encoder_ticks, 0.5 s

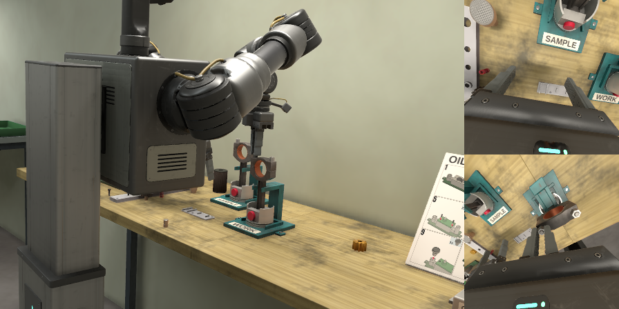R joints 117 -12 -110 79 -70 31 17, 499 71 1088, 0 0 -100, -27 -96 0, 12. L joints 111 44 -124 129 -64 -15 -4, 465 300 974, 26 1 -97, 9 -100 2, 99. Torso joints 772. Base. Camera -503 -1024 1343, 63 76 -18, 77 -63 6
3383,1908,800,2943,1254,2400,2245,12,3316,2552,637,3521,1321,1883,1997,99,772,0,0,2048

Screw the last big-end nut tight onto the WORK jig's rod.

3378,1910,807,2942,1250,2396,2928,9,3315,2553,636,3521,1321,1883,1996,99,773,0,0,2048
